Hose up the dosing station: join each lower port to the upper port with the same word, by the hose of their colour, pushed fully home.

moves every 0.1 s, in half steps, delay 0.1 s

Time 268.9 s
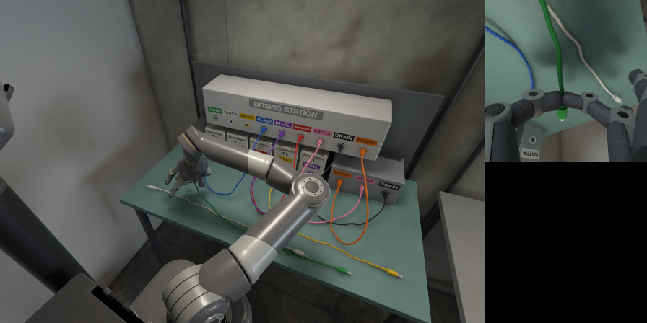C541 R446682435480593531408492463000t500484657i530595676m500503661r470595676e545634366

R550472542503534503500t500513493m500477482e507488488
R549484544501534503500t500515491m500474479e506492492
R551494545499534502500t500517490m500472476e502494496
R551504545499534502500t500519488m500469473e501498498
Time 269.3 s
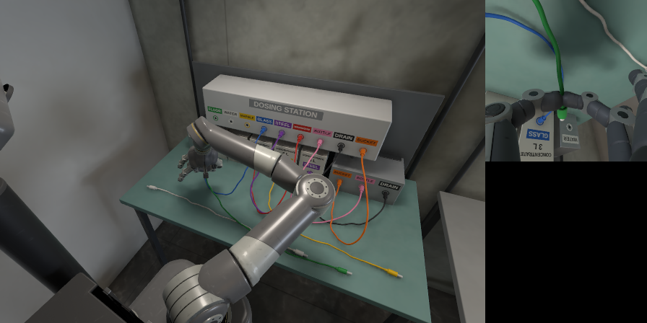C541 R457678444486592536401490488000t500484657i530595676m500503661r470595676e546632364

R550514547497534503500t500518489i500499500m500470474e500500500
R552522548495534502500e498506504
R555528551495534502500r500499500e497512507
R555536555494534504500e495520511
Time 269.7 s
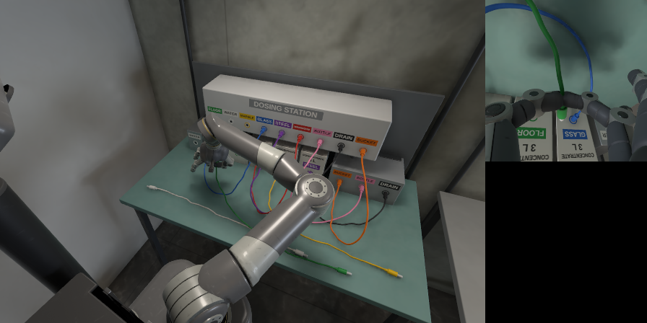C541 R469682455493593535402488515000t500485657i530594677m500503661r470594677e546634365

R552542558497528503500t500518488m500469473e492522514
R543546559499518502500r500501500e492524514
R530542552500510500500e489524517
R522532542i500501500e489522515
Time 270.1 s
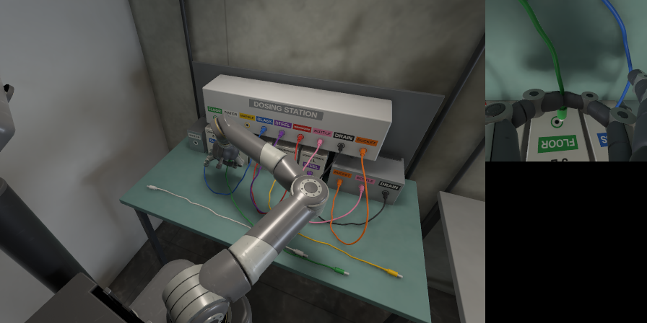C541 R479692468497594534406486530000t500485657i530594676m500503661r470595676e544639369

R513520527t500518489m500470474e494516508
R504508510t500516490i500499500m500472477r500499500e499508502
R499502502t500514492m500475480e500502500
Rt500511494i500496501m500480485r500496501e501496498
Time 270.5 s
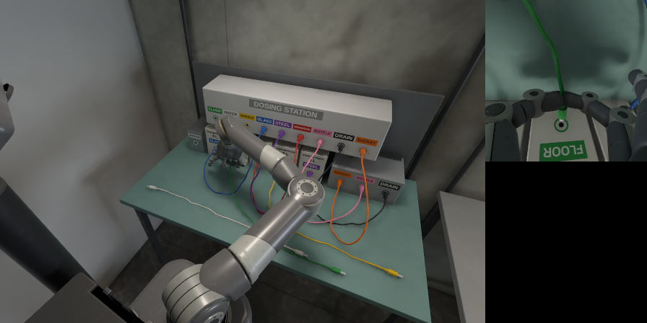C541 R481694471497594534406486530000t500485657i530593677m500503661r470594677e543641370

R500500500t500508496i500498501m500484489r500497501
Ri500500501r500499500
Ri500502500r500502500
Rm500484488
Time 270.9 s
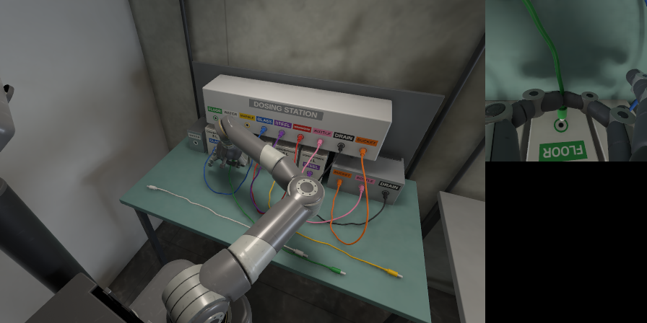C541 R481694471497594534406486530000t500484657i530593677m500503661r470592677e543640370

Ri500501499r500502499
Ri500501499
R503496503502500501500
R507492509
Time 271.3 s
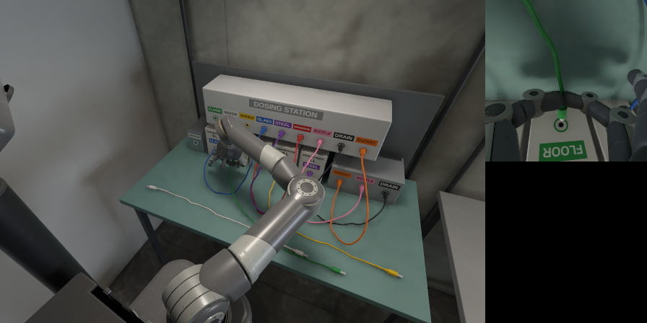C541 R481694472497594535406486530000t500484657i530594676m500503661r470594676e543640370

R509492515r500501500
R506498516
R505504515
R504508517503502499500
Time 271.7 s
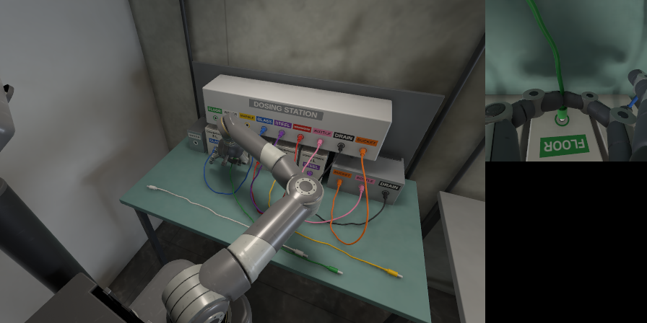C541 R483694475497594535406486530000t500484657i530594676m500503661r470595676e542640371

R500506515
R494500515500500500500
R493498512
R498498510t500510494m500481485
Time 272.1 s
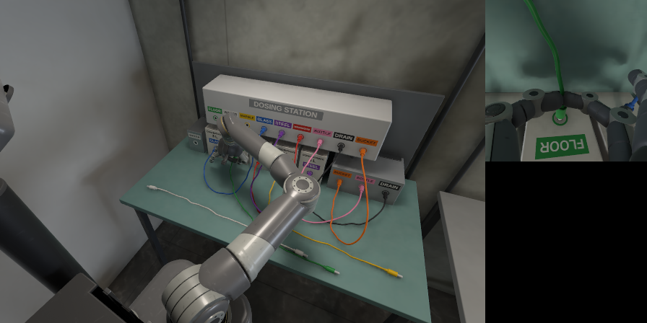C541 R481694478497594535406486531000t500484657i530594676m500503661r470595676e540640373

R503498508t500512493m500478483e496504505
Rt500514492m500475480e499508502
Rt500516490m500473477
Rt500518489m500470474
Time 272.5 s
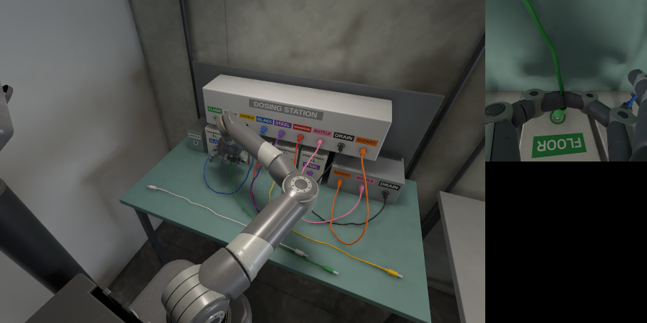C541 R481694478497594535406486530000t500484657i530594676m500503661r470595676e539641374

Rt500519488m500469473
R506502507
R512502514t500518488
R516502520
R515504521
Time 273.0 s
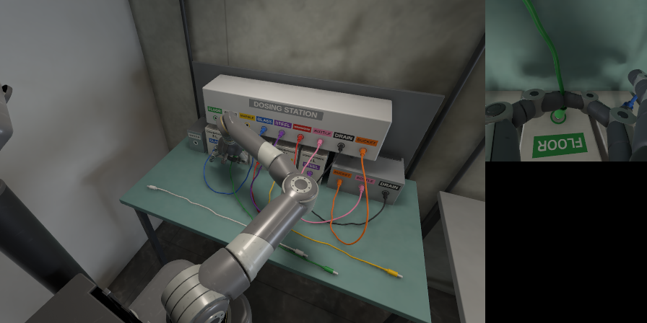C541 R482694479497594535406486531000t500485657i530594676m500504661r470595676e539641374

R518502525
R523502529
R521502528
hold
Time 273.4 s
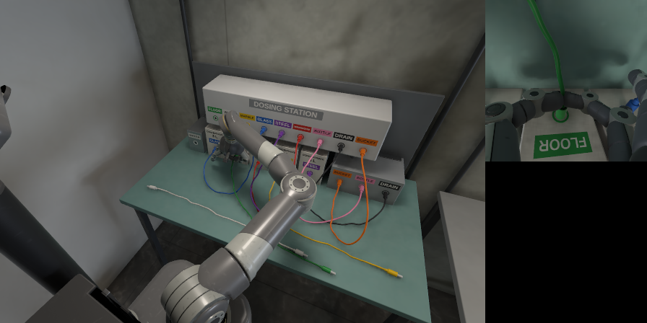C541 R483695481497594534406486531000t500485656i530594676m500504661r470595676e538641375

hold
R511498515
R506498507
R499496497e503502497
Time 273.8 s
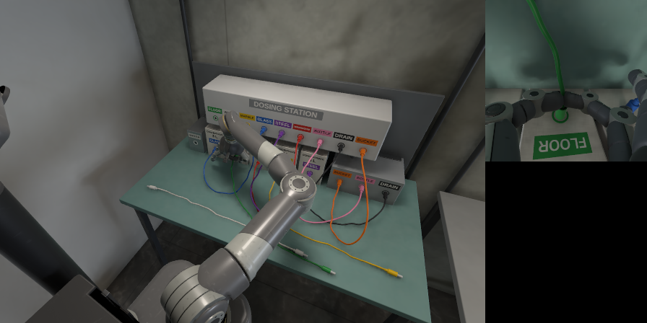C541 R483695481497594535406486531000t500485657i530594676m500504661r470595676e538641375

R496496494e503504497
R498498495
hold
Rt500517489m500471475r500499500
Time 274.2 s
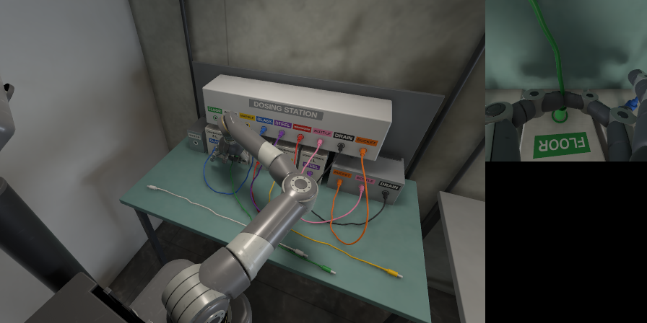C541 R483694480498593536406486531000t500485657i530594676m500504661r470595676e539641374

Rt500514492i500498501m500475480r500498501
Rt500511494i500496502m500479485r500496502
Rt500508496m500484489r500497501
Rt500509495i500499500m500482487r500499500
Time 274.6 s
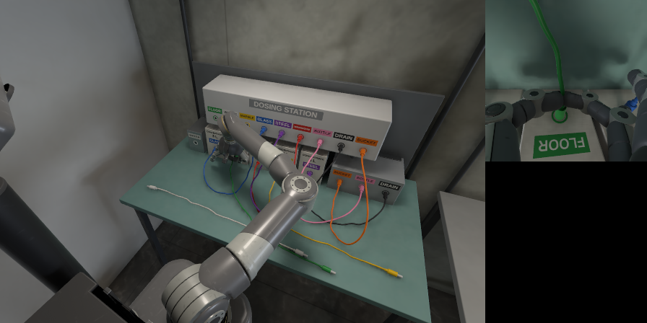C541 R483694480497594535406486531000t500485657i530592677m500504661r470592678e539641374

R497500497t500511493i500502499m500479484r500502499
Rt500513492i500503499m500477481
Rt500515490i500503499m500474478
Rt500517489m500471475r500502499
Rt500519488m500469473
Rt500518488m500470473
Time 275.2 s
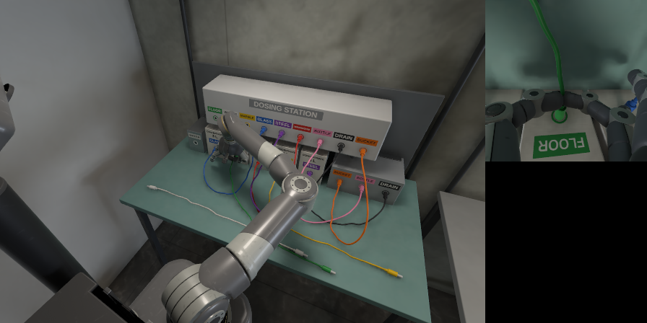C541 R483695480497594535406486531000t500485657i530594677m500503661r470594676e539641374

R498498499t500513492i500508496m500479482r500508496
R499498502t500502497i500517491m500500493r500517491
Rt500494500i500527483m500515498r500525485
R500496500t500492501i500522485m500518499r500517489
R499478497t500491502i500517486m500516500r500515489
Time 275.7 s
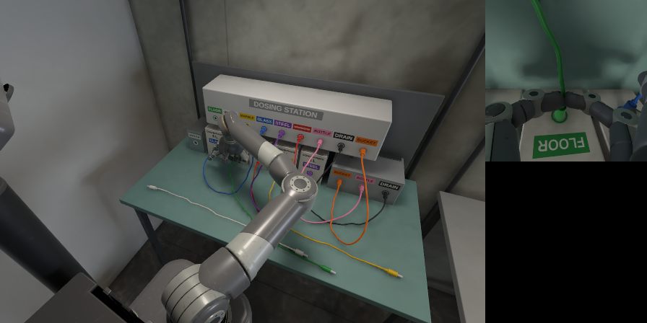C541 R483695480497594535406486531001t500484656i530609669m500508659r470610668e539641374

R496462494500498500500t500495502i500512489m500508501
R489458491500494500500t500498501i500505496m500501501
R480464485501488498500i500501500e499482497
R467474480501478498500t500501500e497490501
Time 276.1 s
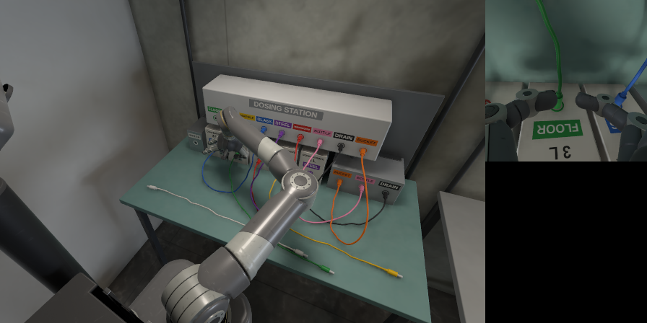C541 R481687479496593535405486527022t500476658i530627654m500522660r470624658e538636374

R454482476501470498500m500499500e497496503
R445488475501466498500e497498503
R440494473501464498500e493498506
R440496473501464498500e490496509
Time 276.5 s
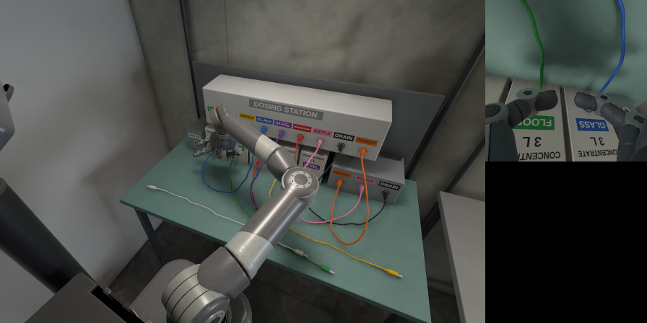C541 R470683473490593535401488504020t500477658i530625656m500521660r470624657e538635374

R440496473501464498500e490500509
R439496475501464498500e490502509
R437498474501464498500e486506514
R437500474500464500500
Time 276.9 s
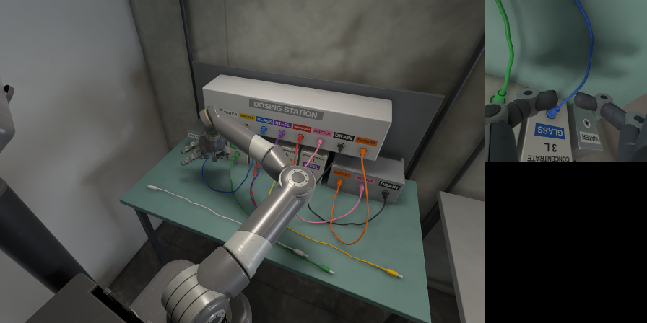C541 R456682468483593532403490476020t500477658i530625657m500521660r470624657e535635376

R437502474500464500500
R437502474503464499500
R437502474503464499500
R437502474502464501500e477508519
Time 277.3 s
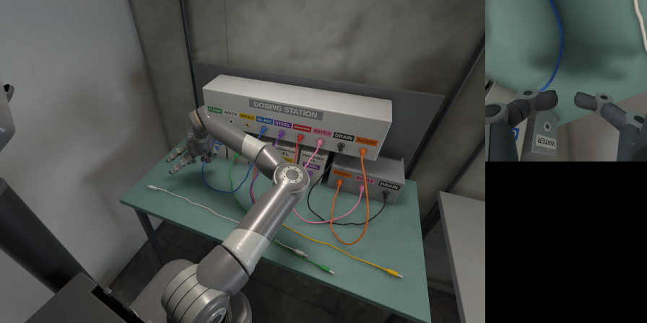C541 R443683462476593527412492453020t500477658i530625657m500521660r470624657e532635379

R436504476502464501500e477512519
R437506474502464501500e474510520
R437506474503464499500e473504519
R436506476502464501500e470506520
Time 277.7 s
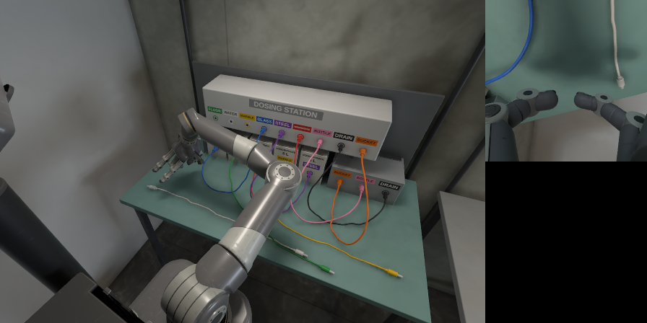C541 R427684456469593520431493428020t500477658i530625657m500521660r470624657e525636384

R436506476502466501500e467508521
R436508476502466501500e466506520
R437510474502464501500e460506522
R439512475502464501500e464510520
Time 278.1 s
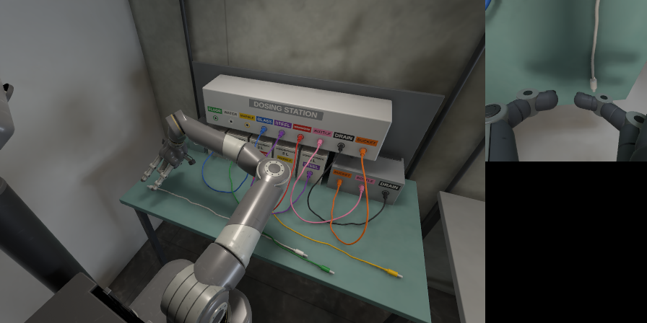C541 R413686450465593513453494412020t500477658i530625657m500521660r470624657e517637389

R441516475502466501500e458512522
R448526480502470501500
R458534482502474501500
R476538490502484501500
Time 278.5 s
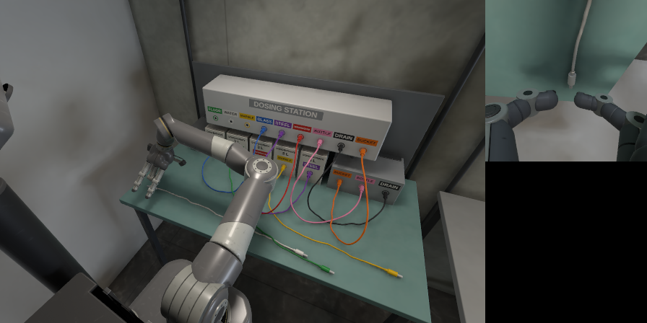C541 R400691445463593505477496403020t500477658i530625657m500521660r470624657e509640393

R489536495500494500500
R497524497499498502500
hold
R502498501
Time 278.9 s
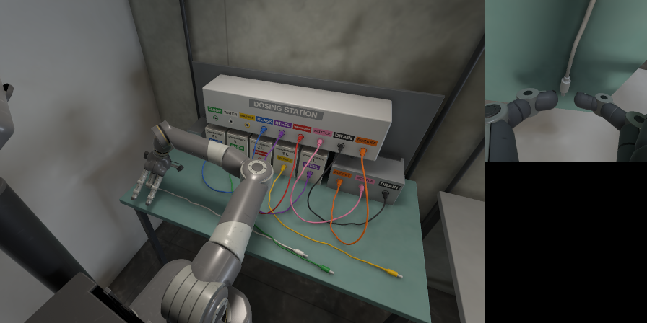C541 R397697444462593503482496402020t500477658i530625657m500521660r470624657e509643393

hold
hold
hold
R502514496500504500500
R505532493500506500500e510524498
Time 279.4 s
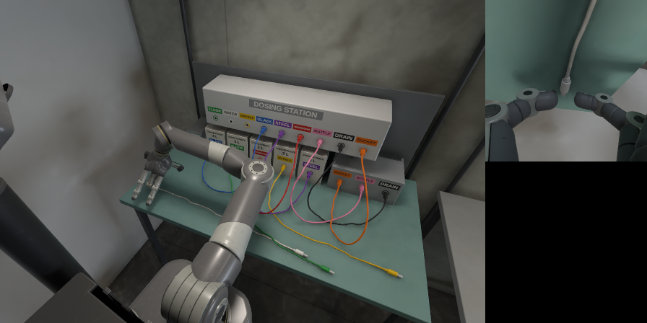C541 R398697444462592503482496402020t500477658i530625657m500521660r470624657e509644393

R507540494500506500500e512530496
R506540496e507528499
R503532497500502500500
R501524498500502500500
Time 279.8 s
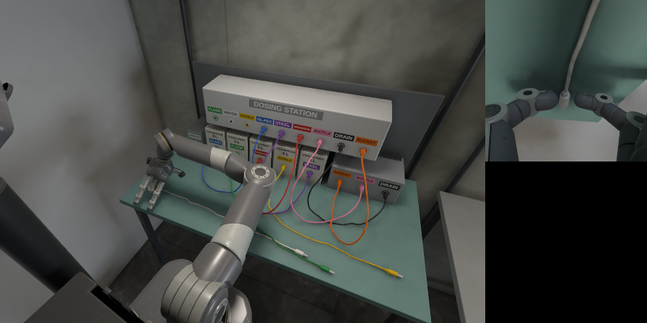C541 R399704443462592504478496403020t500477658i530625657m500521660r470624657e511648393

R501512498
R501504498
Ri500502498
hold
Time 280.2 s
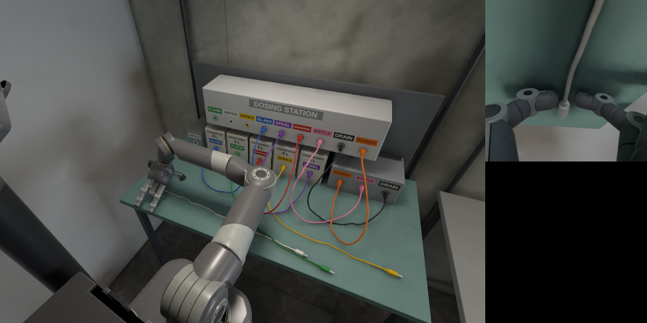C541 R399707443462592505477496403020t500477657i530626656m500521660r470624657e511650393

Rt500503501i500499500m500495500
Rt500504501i500499501
Rm500495500
Rt500504500m500495500
Rt500503500m500495500
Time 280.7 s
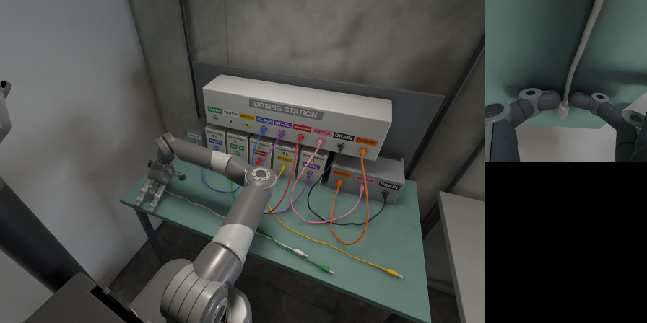C541 R399707443462592505477496403011t500481658i530625657m500515660r470624657e511650393

Rt500503500m500495500
Rt500503500m500494499
Rt500504500m500495499
Rt500504500m500495500
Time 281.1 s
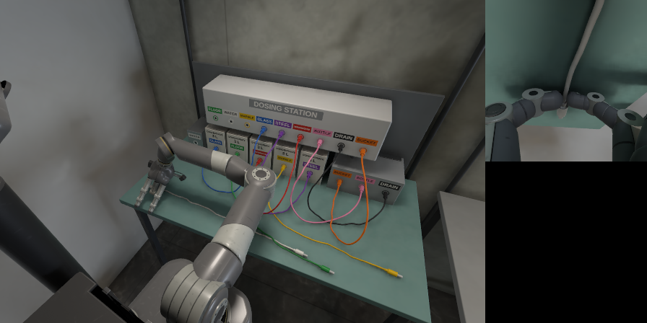C541 R399707443462592505477496403002t500484658i530625656m500510660r470624657e511650393

Rt500504500m500495500
Rt500501500m500497499
Rt500507496i500498502m500487492r500498502
Rt500515491i500494505m500476483r500495505
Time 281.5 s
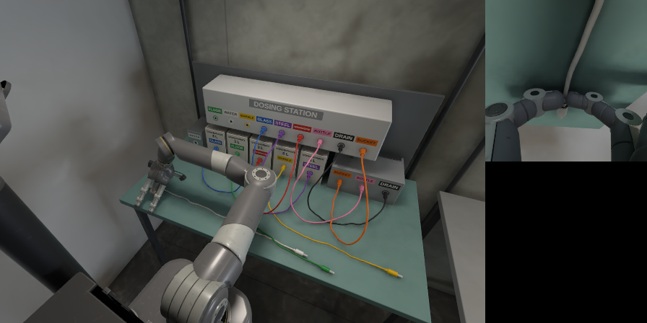C541 R399707443462592505477496403000t500485658i530625657m500508661r470624657e511650393

Rt500521486i500490508m500468474r500493506
Ri500491507r500492507
R499502502m500469475r500492506
Rr500492506
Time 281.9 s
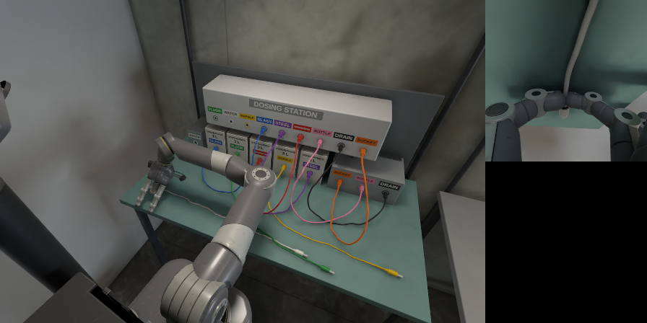C541 R399708443462593504477495403000t500487657i530623659m500508660r470615665e511650393

Rr500493505
R499498502i500492506
R501482503503500499500
R501462503i500492506r500501499
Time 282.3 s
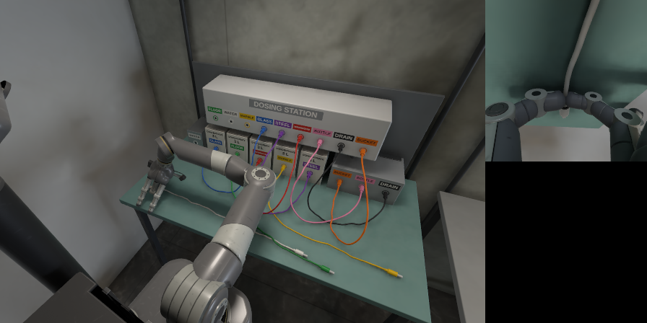C541 R399707443462593504477495403000t500487657i530620661m500508660r470607671e511650393

R500454500t500518488i500492506m500470477r500501499
R498458499t500515490i500492505m500474482r500500499e497484501
R500476500t500512493i500492505m500479486r500499500e497496501
R500494500t500510495i500492505m500483490r500502499e497496501
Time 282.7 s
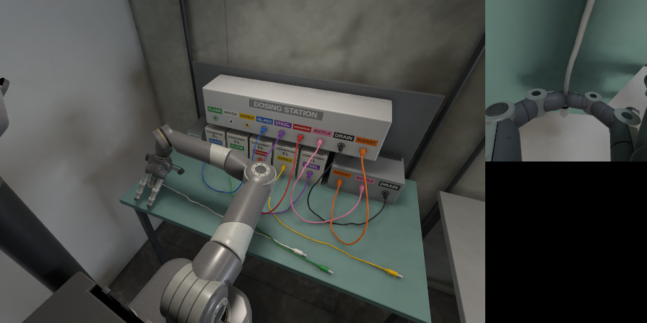C541 R399698443463593505477496403000t500487658i530608669m500508661r470601675e511645393

Ri500492505r500505497
Rt500510494i500492505m500483489r500507495
Ri500491504
Ri500493503r500505497
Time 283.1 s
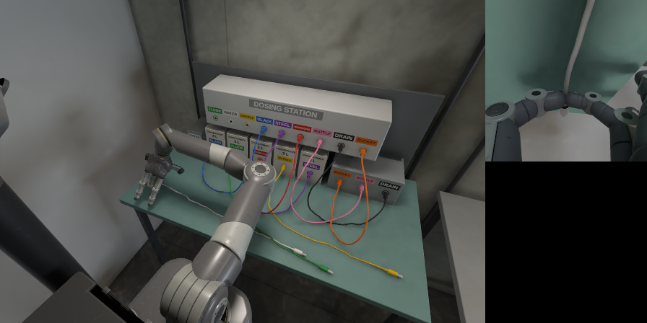C541 R399698443463593505477496403000t500487658i530600674m500508661r470602674e511644393

Ri500495502
R500494500500502500500
R503482503500506500500
R505474509499510502500
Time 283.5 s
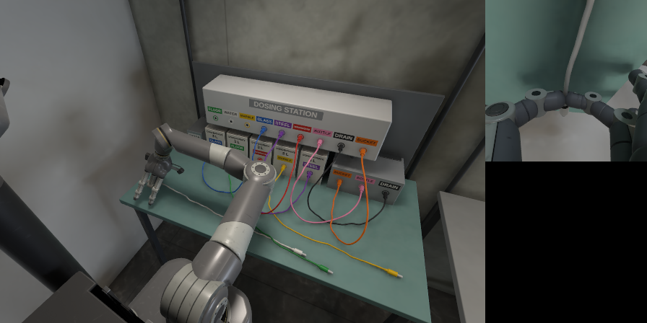C541 R399696444463593506475496403000t500487658i530594676m500508661r470607671e511643393

R507476514499520502500
R509484519499528502500
R512488524499532502500t500512492m500480486e503500499
R514490530500536500500t500514491m500477484e506498496
